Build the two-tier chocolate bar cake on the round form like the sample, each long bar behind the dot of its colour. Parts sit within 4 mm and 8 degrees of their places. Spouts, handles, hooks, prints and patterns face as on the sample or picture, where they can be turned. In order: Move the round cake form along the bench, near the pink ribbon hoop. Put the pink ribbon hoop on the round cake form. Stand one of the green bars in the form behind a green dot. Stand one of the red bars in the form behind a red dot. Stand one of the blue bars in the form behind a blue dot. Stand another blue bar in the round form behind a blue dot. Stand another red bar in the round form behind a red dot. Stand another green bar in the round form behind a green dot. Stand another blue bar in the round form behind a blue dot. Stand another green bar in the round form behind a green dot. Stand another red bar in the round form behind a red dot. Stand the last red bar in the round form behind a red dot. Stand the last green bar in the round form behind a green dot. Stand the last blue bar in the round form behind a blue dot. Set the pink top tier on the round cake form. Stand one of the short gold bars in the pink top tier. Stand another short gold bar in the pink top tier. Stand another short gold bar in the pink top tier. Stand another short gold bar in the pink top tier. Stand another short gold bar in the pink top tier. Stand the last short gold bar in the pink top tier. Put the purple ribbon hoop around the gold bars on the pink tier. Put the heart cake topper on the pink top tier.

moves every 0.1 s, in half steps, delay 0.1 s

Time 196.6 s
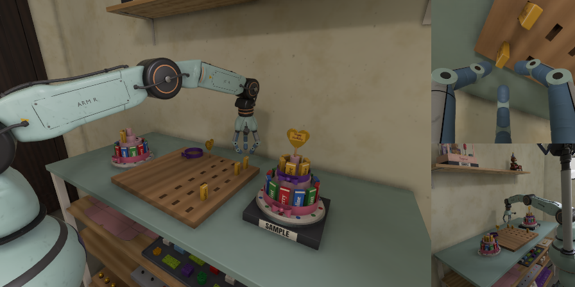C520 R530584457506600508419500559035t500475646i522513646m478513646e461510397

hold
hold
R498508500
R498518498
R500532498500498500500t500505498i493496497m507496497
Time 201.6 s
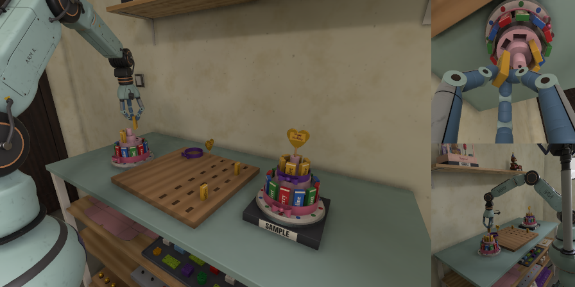C520 R406558489504599511400503504006t500485646i506507643m495507643e399464401

R500562500
R500554500502500500500
R500538498
R500524498
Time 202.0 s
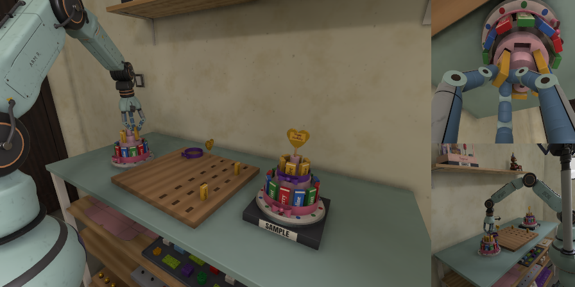C520 R406571489504599512400504504006t500485646i506507643m495507643e399468405

R500516500
R500510500
R500504500
hold
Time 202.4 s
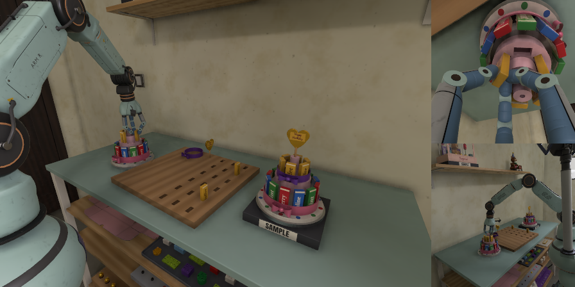C520 R406573489504599512400504504006t500485646i506507643m495507643e399468406

hold
Rt500511495i491493494m509493494
Rt500499500i499500500m501500500
Rt500498500i502501500m498501500
Rt500496500i503502500m497502500
Ri504502500m496502500
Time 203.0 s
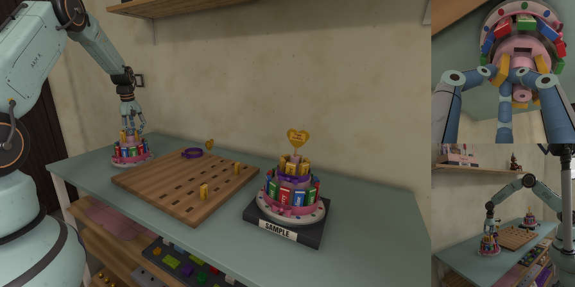C520 R406573489504599512400504504011t500482647i507508644m493508644e399468406

Rt500498500m497501500
Ri505501501m495501501
Rt500499500i506501502m494501502
R502490500t500496500i509502502m491503502
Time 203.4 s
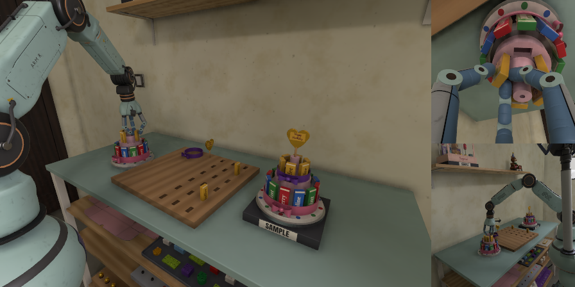C520 R406573489504599512400504504017t500480647i511510644m489510644e399469406

R506474498t500496500i508502502m492503502
R518452494500502500500
R538432485498506500500i503501501m497501501
R561436475498510502500t500499500
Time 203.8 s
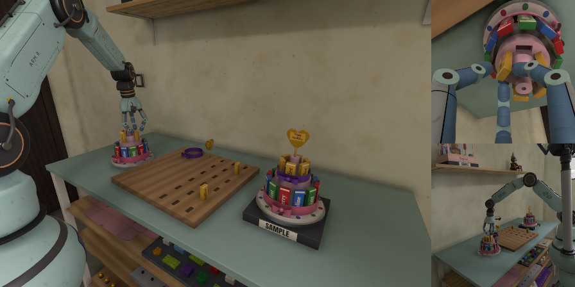C520 R408568488504599512400504505031t500476647i520512646m481512646e400466403

R587462462498512502500
R607486456496516502500m499500500
R619496451496518504500
R627500447496518504500
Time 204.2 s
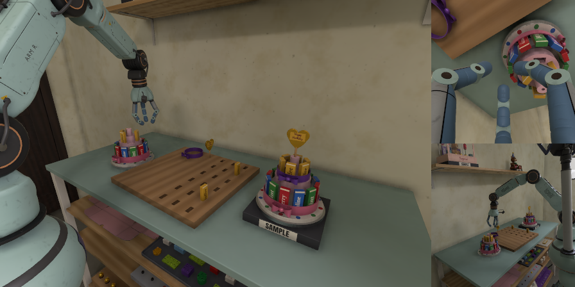C520 R429558480503599510401502516033t500475647i521512647m479513647e410461395

R631500447496520502500
R629500449496520502500
R629500447496520502500
R629502447496520500500
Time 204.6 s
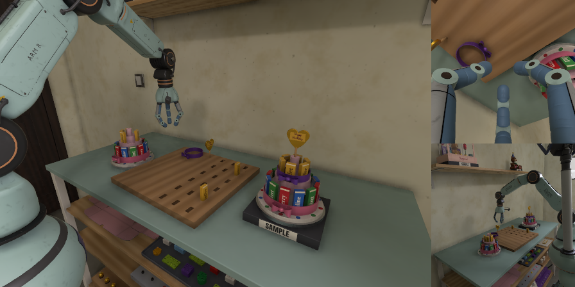C520 R458558468502600507405499530034t500475647i521512647m479513646e422463392

R629500447496518500500
R627502449496518502500
R629504447496520502500
R627520447496520500500
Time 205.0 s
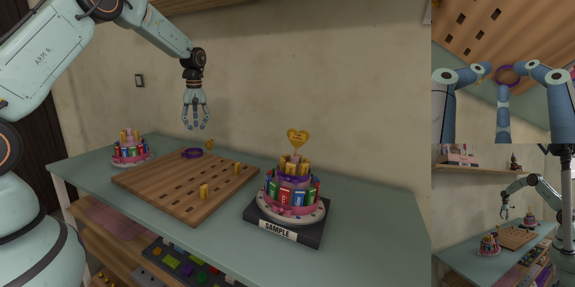C520 R483558458501600504409499542034t500475647i521512647m479513646e432467391

R623546449496518500500
R611572456496516500500
R591592464496514500500
R563588475498510498500
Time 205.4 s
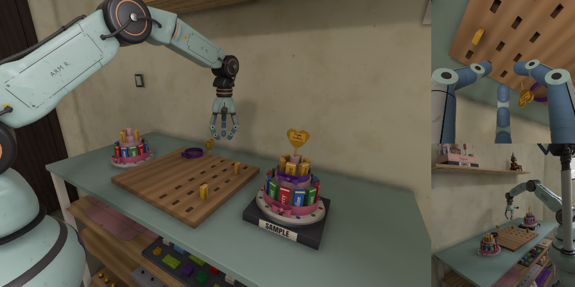C520 R512570446499600501417499555034t500475647i521512647m479513646e451485391

R538570485498506498500
R518544492
R508520498
hold
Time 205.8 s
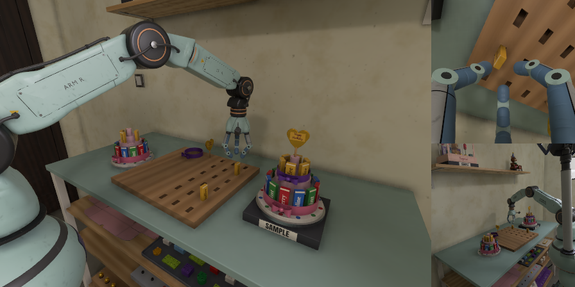C520 R520583443500600500419500559034t500475647i521512647m479513646e456492392

hold
hold
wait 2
R498500502
hold
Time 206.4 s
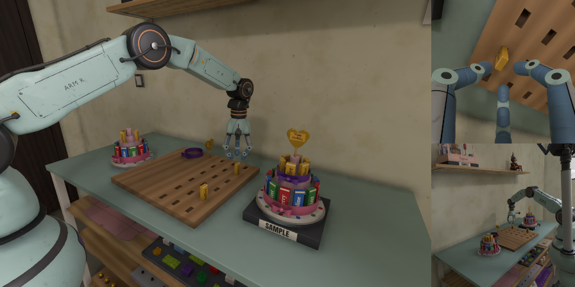C520 R520584443500600500419500558034t500475647i521512647m479513646e456492392

R498500500
hold
hold
R500506500
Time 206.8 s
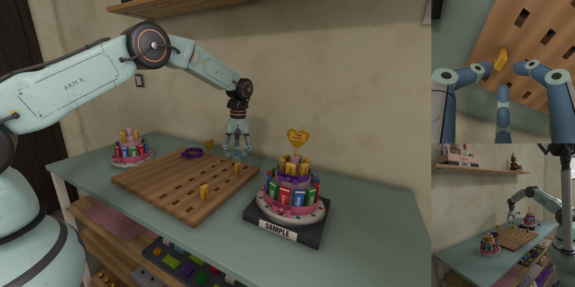C520 R520584443500600500419500558034t500475647i521512647m479513646e456492392

R500516500t500501500i499500500m500499500
R500530500t500505499i494497498m506496498
R500540500t500501500i499500500m501500500
R500534500t500505498i493496497m507496497
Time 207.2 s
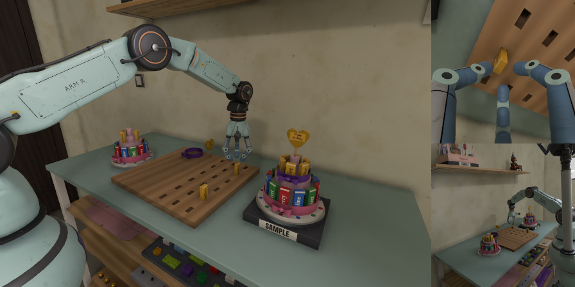C520 R520587443500600500419500558031t500477646i520512646m480512646e456493393

R500520500t500504501i498498501m502499501
R500508500t500503501i498498501
Rt500503501i499499502m501499502
R500500500t500505500i496498500m503498500
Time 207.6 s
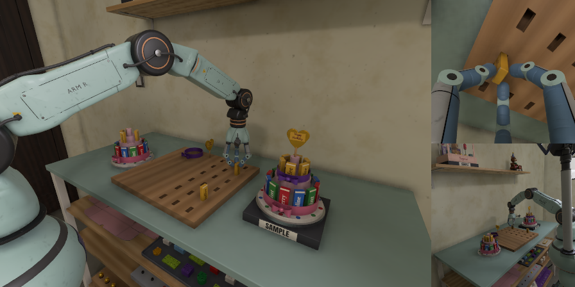C520 R520592443500600500419500558022t500481647i516509646m484510646e457496393

Rt500505500i495498500m504497500
Rt500500499i499500500m502499500
Rt500508496i491493495m510494495
Rt500516491i482488487m519489487
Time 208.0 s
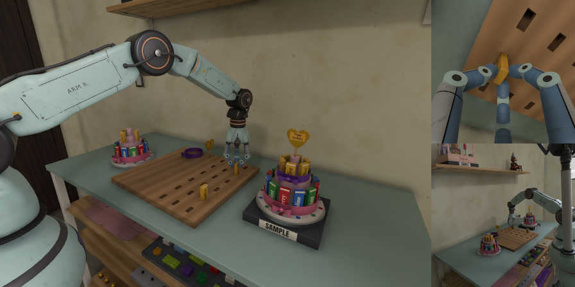C520 R520592443500600500419500558017t500483647i513509647m485509647e457496393

Rt500517492m518488488
R500488500i490490492m509490493
R498470500t500517491i492489494m506490495
R494432502500498500500
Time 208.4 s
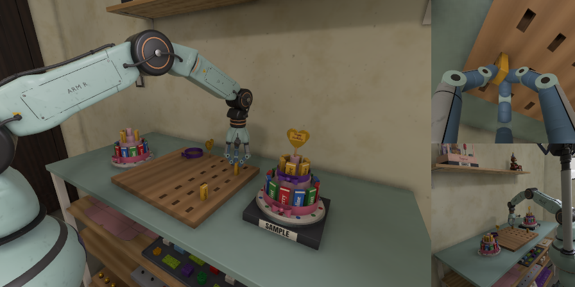C520 R520590443500600500419500558007t500484646i506507643m494507643e457494393

R486398506500494500500t500518490i492487493m507489494
R468372517500486500500m507488493
R447372525500478500500t500521488i490485490m509486491
R419396538500468500500t500523486i488483488m511485489
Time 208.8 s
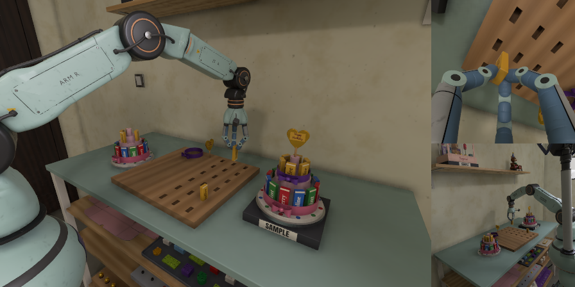C520 R516571445500600500416500554007t500484646i506507644m493507643e452485391

R395432546500458502500m511485490
R379464557500450502500t500522487
R371488559500448500500m510484490
R369500559500448500500i489483489
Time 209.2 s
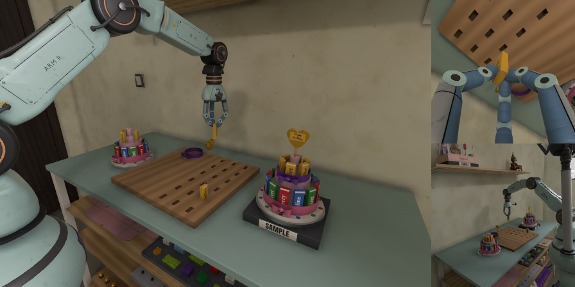C520 R491554456501600500402501521007t500484646i506507644m494507643e434469392

R369500561502448500500
R369500561502448500500i490482489m509484491
R369500559500448500500
R369500559500446500500
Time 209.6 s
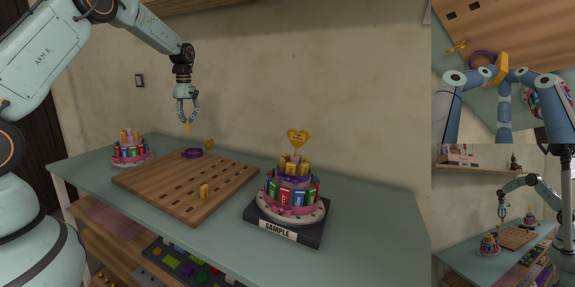C520 R465554467502600501401502486007t500484646i506506643m494506643e424466394

R371500561500448500500i491482490m507484492
R371500561500448502500t500521488i482487485m517488486
R373500559500448502500
R375500557502450500500
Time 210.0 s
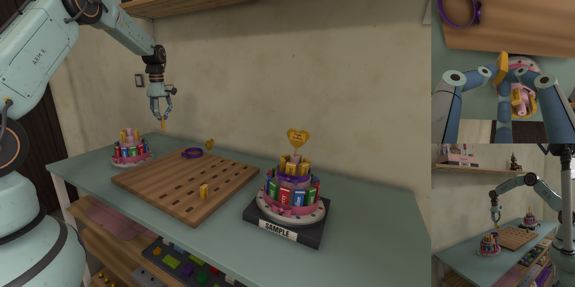C520 R436554481502600501415502448006t500484646i506506643m494506643e412466400

R381500555502452500500
R399500546500460500500
R421502538500468500500
R449500525502478500500
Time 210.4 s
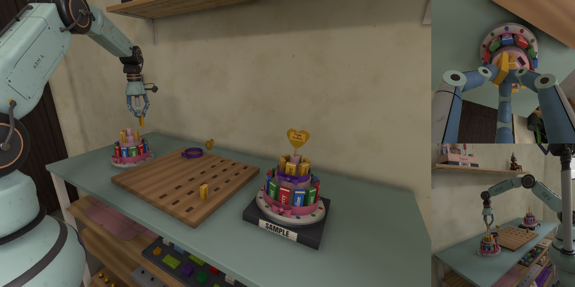C520 R410554492502600502438503421006t500484646i506507643m494507643e401470407

R470498515502488502500
R488500504500496502500
hold
hold
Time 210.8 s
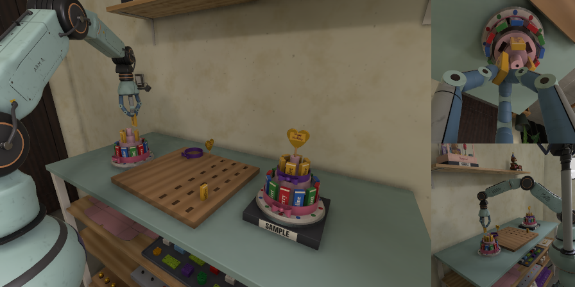C520 R402554496502600502447503415006t500484646i506507643m494507643e398472409

R500500500i484486486m516487487
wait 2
R500506500
R500516500502498500500
R500540500
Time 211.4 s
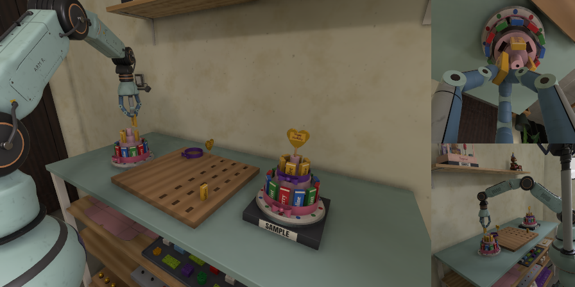C520 R402555496501600502447503415006t500484646i506507643m494507643e398473410

R502562498502498500500
R502564498
R500552500
R500536500
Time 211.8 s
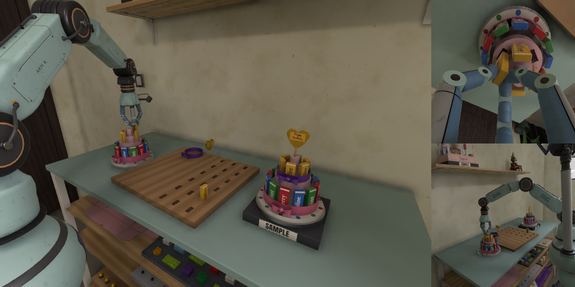C520 R402567496501600503449504414006t500484646i506507643m494507643e398475411

R500518500
hold
R500502500
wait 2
Rt500516492i487489490m512490491
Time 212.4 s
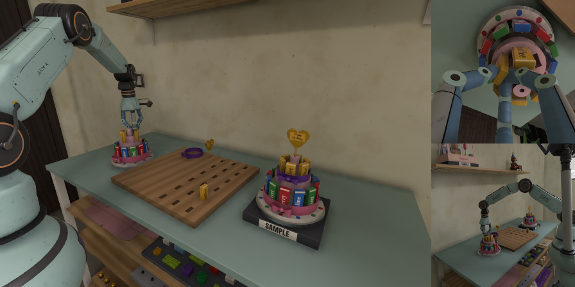C520 R402571496501600504449504414006t500484646i506507643m494507643e398476413

Rt500506498i496496497m504497497
Rt500499500i501500500m499500500
Rt500497500i503502500m497502500
Rt500496499i504502500m496502500
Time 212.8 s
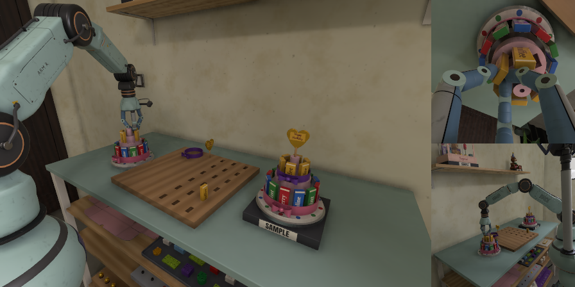C520 R402571496501600504449504414011t500482647i507508644m493508643e398476413

hold
Ri503502501
Ri505501502m495501502
Ri505501502
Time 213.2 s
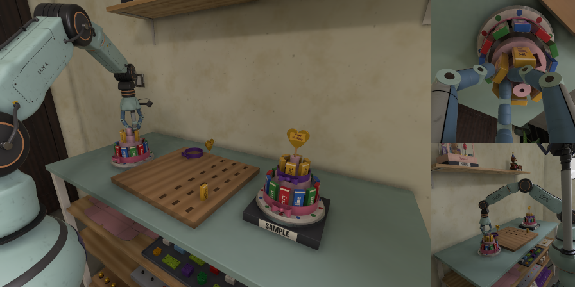C520 R402571496501600504449504414018t500479646i511510644m489509643e398476413

Rt500500501
Ri503501501m497501501
Ri503501500m497501501
Ri503500501m497501501
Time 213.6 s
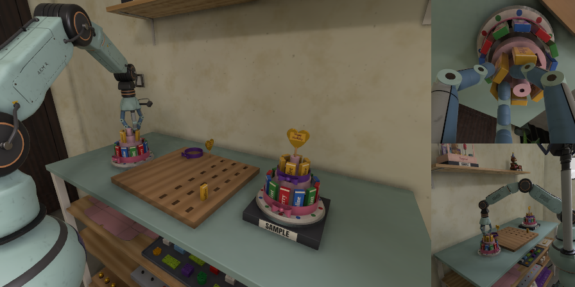C520 R402571496501600504449504414023t500479647i516511646m485510645e398476413

Rm497500501
Rt500499500i503500501m497500501
R502488498t500496500i506502501m495502501
R506470494500502500500i507503501m494502501
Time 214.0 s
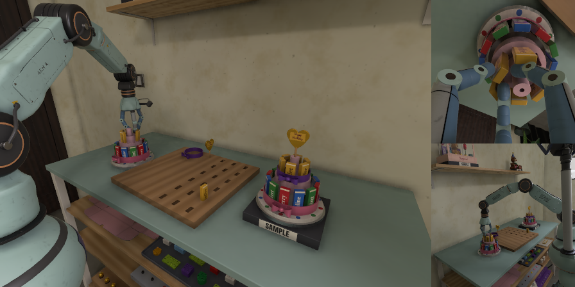C520 R402571496501600504449504414025t500479647i517511646m483511646e398476413

R516448484500508500500m496502501
R529426467500516500500i502501500m499501500
R549438445500526500500i499500500
R566468425500538502500
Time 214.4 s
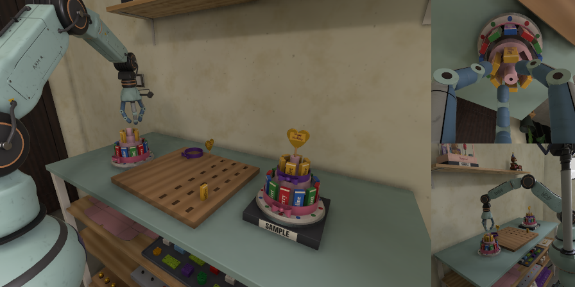C520 R409557488502600504439504421035t500475647i523513647m478513647e401467404

R582490408498546502500i499499500
R592496398498550502500
R596498392498554502500
R596500392498554502500
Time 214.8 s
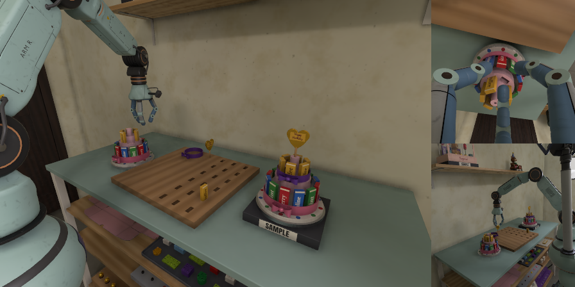C520 R426556470501600504416503445034t500475647i522512647m479513647e406458393

R596500392498554502500
R596500394496554500500
R598500392496556500500
R598500392498554500500
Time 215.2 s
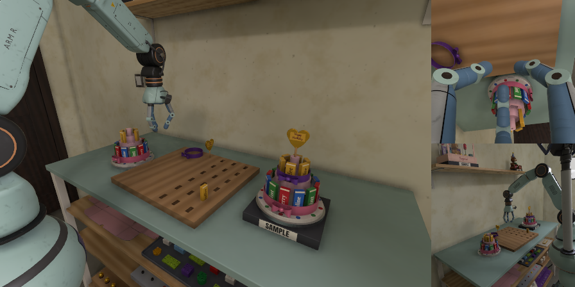C520 R448556446500600502401501484034t500475647i522512647m479513647e412451379

R598504394498554500500
R596508394496554500500
R598528394496554500500
R594556398498552500500
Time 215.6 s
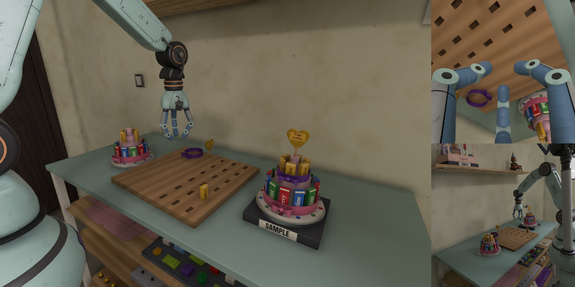C520 R469557422500600502403499525034t500475647i522512647m479513647e417449369

R582582410498546500500
R570600424496538500500
R551592447496526498500
R531572467498516498500
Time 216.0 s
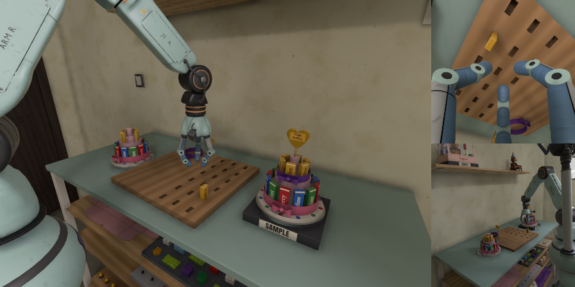C520 R487578403499600500417499556034t500475647i522512647m479513647e433455369

R514544484500508498500
R504518496
R502504500
hold
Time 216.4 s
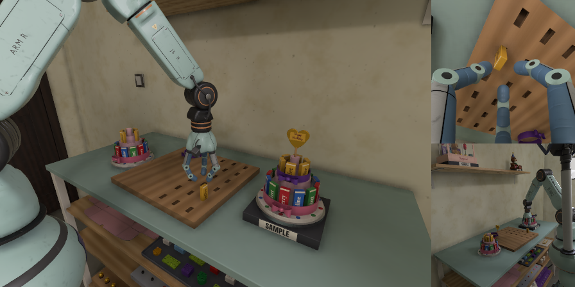C520 R489583401500600500419500559034t500475647i522512647m479513647e437458370

hold
hold
R498508500
R498516500t500501500i498499500m501499500
R500530500t500505499i494497498m505497498
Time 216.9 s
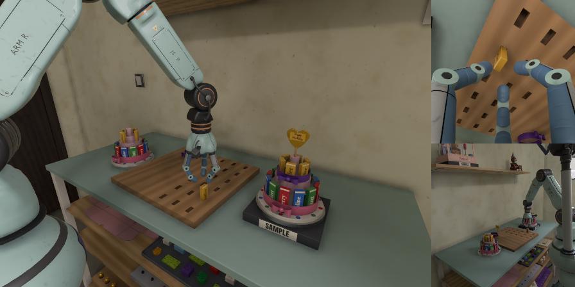C520 R489585401500600500419500559033t500475647i521512647m479513647e438459371

R500538502t500501500i499499500m500499500
R500532502t500505498i494497497m505497498
R500520500t500504501i497498501m502498501
R500510498t500504501
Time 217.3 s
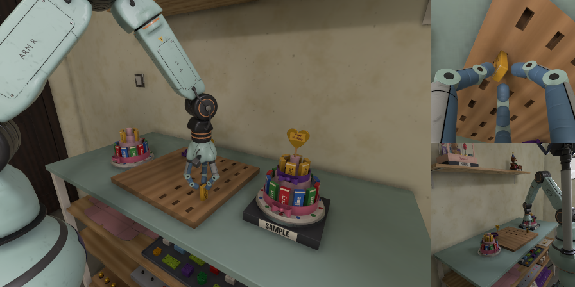C520 R489592401500600500419500559024t500480646i517510645m482510645e440461373

Rt500503501i498499501m502499501
Rt500505500i496498500m504498500
Rt500506500i495497500m504498500
Rt500502499i499499499m501500499
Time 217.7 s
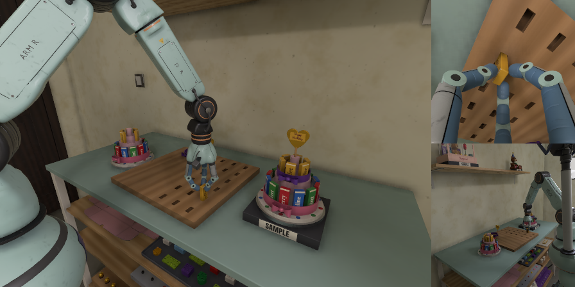C520 R489592401500600500419500559018t500484647i514509647m484509647e441462373

Rt500509495i490493493m510494494
Rt500516490i481488486m520488487
R500498502t500521488i476485483m524484483
R500490500t500521487i483485487m516486488
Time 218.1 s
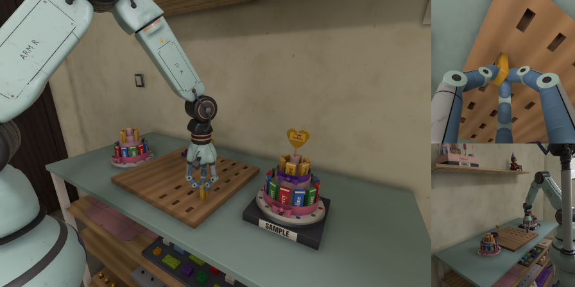C520 R489592401500600500419500559007t500485646i506508643m493508643e441462373

R498476500t500522487i487485489m512486490
R496442504t500521488
R490408510i488484489m512485490
R476384523500502500500
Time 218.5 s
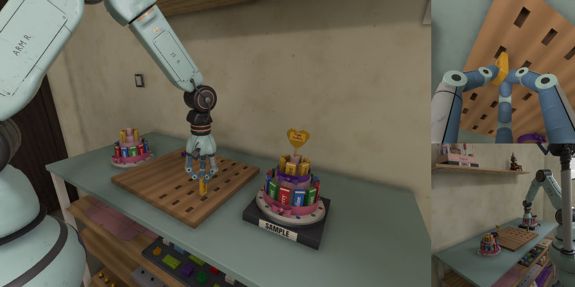C520 R488583401500600500419500559007t500485646i505507643m494507643e437459371

R461376537498506500500
R441392557498510500500i489483489m510484490
R426418574500512502500
R412452586500512502500t500522487i490483490
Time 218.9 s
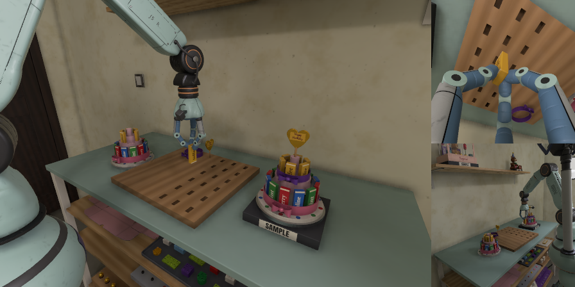C520 R478558411501600500423501563006t500485646i505507643m494507643e422449366

R406484592498514500500
R404498594498516500500i491483491m509484491
R404500594500514502500
R402502596500514502500
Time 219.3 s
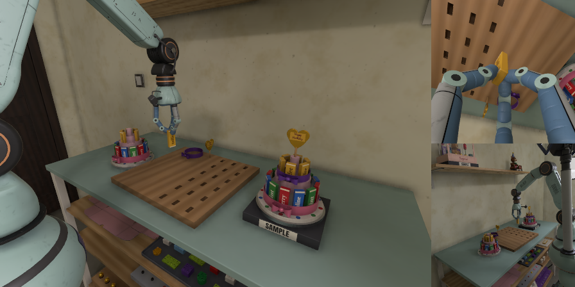C520 R454554434501600498431502572006t500484646i505506643m493506643e412448371

R404502594500516500500t500523486i492482490m508484491
R402502596502516500500
R402504594502514502500i493482491m507484492
R402504594500514502500
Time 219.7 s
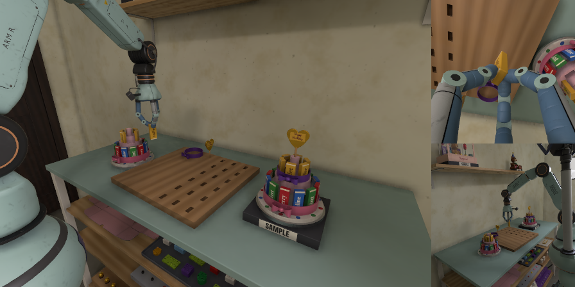C520 R432554454501600498440502580006t500484646i506506643m493506643e408452382

R404502594500514500500
R406502592500514500500t500524485i494482491m506484492
R410502588500514500500
R426502574502512500500t500525485i495482492m505484493
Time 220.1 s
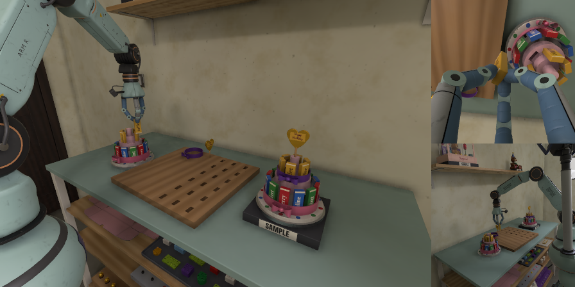C520 R412554474502600497449504586006t500484646i506506643m493506643e401459395

R441502557502510502500
R461502537
R478502520500502500500m504483493
R492500510
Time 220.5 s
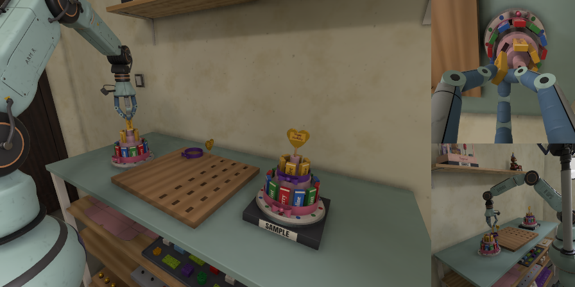C520 R402554482501600497453503588006t500484646i506506643m493506643e398464401

hold
R500500500502500502500
hold
hold
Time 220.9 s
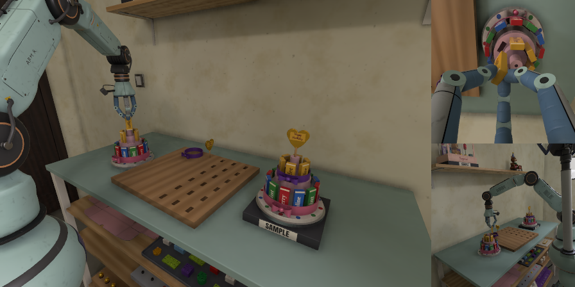C520 R402554483501600498453503588006t500484646i506506643m493506643e398465402

R500506500
R500518500502500498500
R500544498504498498500
R498566498504498498500
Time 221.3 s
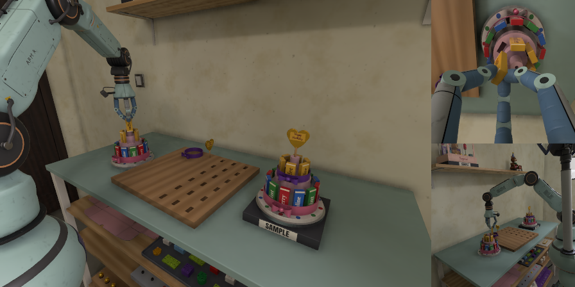C520 R402557483502600499453502588006t500484646i506506643m493506643e398465402

R498564500
R500552500t500526484i496482493
R500532500
R500518498
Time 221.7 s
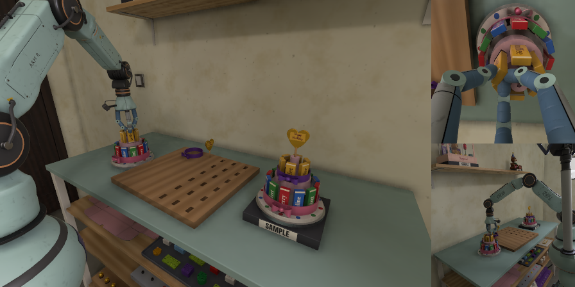C520 R402571483502600500452501588006t500484646i506506643m493506643e398468406

hold
R500502500
hold
hold
